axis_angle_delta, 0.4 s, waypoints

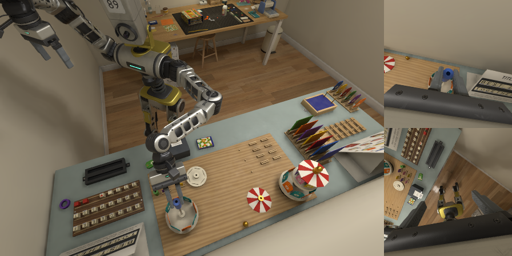R 398 -67 565, 0 0 -100, 0 -100 0, 110. L 595 507 319, 49 50 -71, 71 -70 0, 23. Base. Camera 682 620 921, -51 -27 -82, -44 90 -2

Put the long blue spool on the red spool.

right position: 0.0 0.0 0.0
left position: -0.1 -0.1 -0.9; rotation: 0.44 -0.90 -0.02 0.7; gripper: 0.0
